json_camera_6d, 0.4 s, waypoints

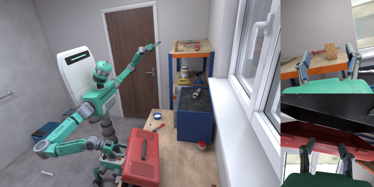R -103 374 988, 97 24 2, 9 -44 90, 67. L 200 -531 1603, 85 -27 -45, -30 46 -84, 95. Base. Camera 950, -11 -90 -43
{"right": {"position": [-0.103, 0.374, 0.988], "rotation": [-0.228, 0.866, 0.445, 0.091, -0.436, 0.895], "gripper": 0.067}, "left": {"position": [0.200, -0.531, 1.603], "rotation": [-0.432, -0.846, -0.312, -0.297, 0.460, -0.837], "gripper": 0.095}, "base": [0.000, 0.000, 0.000]}

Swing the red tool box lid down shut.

{"right": {"position": [-0.109, 0.423, 1.014], "rotation": [-0.128, 0.883, 0.451, 0.089, -0.443, 0.892], "gripper": 0.058}, "left": {"position": [0.201, -0.531, 1.603], "rotation": [-0.431, -0.847, -0.312, -0.297, 0.460, -0.837], "gripper": 0.095}, "base": [0.000, 0.000, 0.000]}
